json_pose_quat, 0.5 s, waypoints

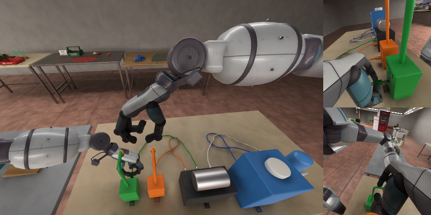R 319 26 1255, -38 4 -93, 9 100 0, 10, tips 24 37 134, 26 80 135, 9 55 93. L 373 114 881, -40 -6 -91, -14 99 0, 3, tips 24 -40 133, 27 -72 135, 9 -55 81. Base. Camera 126 -10 1547, 75 -9 -65, -11 -99 0
{"right": {"position": [0.319, 0.026, 1.255], "rotation": [0.192, -0.042, -0.980, -0.010], "gripper": 0.010, "thumb": [0.024, 0.037, 0.134], "index": [0.026, 0.080, 0.135], "middle": [0.009, 0.055, 0.093]}, "left": {"position": [0.373, 0.114, 0.881], "rotation": [0.207, 0.067, -0.976, 0.014], "gripper": 0.003, "thumb": [0.024, -0.040, 0.133], "index": [0.027, -0.072, 0.135], "middle": [0.009, -0.055, 0.081]}, "base": [0.000, 0.000, 0.000]}

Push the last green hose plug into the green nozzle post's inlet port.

{"right": {"position": [0.319, 0.025, 1.255], "thumb": [0.024, 0.036, 0.134], "index": [0.026, 0.081, 0.135]}, "left": {"position": [0.364, 0.114, 0.881], "rotation": [0.208, 0.067, -0.976, 0.014], "gripper": 0.000, "thumb": [0.026, -0.051, 0.128], "index": [0.029, -0.061, 0.130], "middle": [0.009, -0.055, 0.080]}}
